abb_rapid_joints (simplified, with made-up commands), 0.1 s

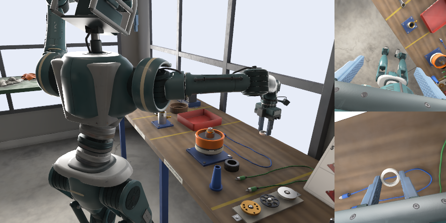R joints 102 70 -119 67 -79 75 -144, 461 -562 98, 0 0 -100, -67 -74 0, 39. L joints 158 16 -129 71 -28 105 -140, 397 125 530, 0 0 -100, 0 -100 0, 110. Torso joints 441. Base. Camera -654 -576 568, 85 39 -35, 41 -91 0
T_ROB_R: MoveAbsJ [101.5,69.6,-119.4,66.6,-78.9,74.5,-143.5], v10, fine, tool0;
T_ROB_R: g_MoveTo 39.0;
T_ROB_L: MoveAbsJ [158.4,16.1,-128.7,70.9,-27.7,105.3,-140.1], v10, fine, tool0;
T_ROB_L: g_MoveTo 110.0;
Set_torso [440.6];
Set_base [0.0,0.0,0.0];

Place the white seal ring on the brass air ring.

T_ROB_R: MoveAbsJ [102.7,70.0,-118.9,66.9,-79.3,76.2,-143.4], v100, fine, tool0;
T_ROB_R: g_MoveTo 35.3;
Set_base [-0.2,0.0,0.0];
